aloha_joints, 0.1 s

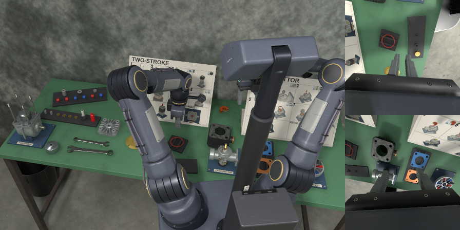R joints 5 23 27 93 -30 76 26, 454 -168 264, 0 -1 -100, 7 -100 1, 64. L joints -1 24 22 109 -31 61 -65, 405 127 198, 0 0 -100, -96 27 0, 13. Torso joints 509. Base. Camera -546 266 1137, 73 -9 -68, -10 -99 2
[-0.017, 0.412, 0.388, 1.899, -0.544, 1.067, -1.138, 0.12, 0.092, 0.408, 0.465, 1.629, -0.530, 1.320, 0.458, 0.58, 0.509, 0.000, 0.000, 0.000]

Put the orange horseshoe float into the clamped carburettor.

[0.083, 0.384, 0.363, 1.861, -0.540, 1.082, -1.282, 0.12, 0.046, 0.537, 0.444, 1.592, -0.583, 1.245, 0.508, 0.58, 0.509, 0.000, 0.000, 0.000]
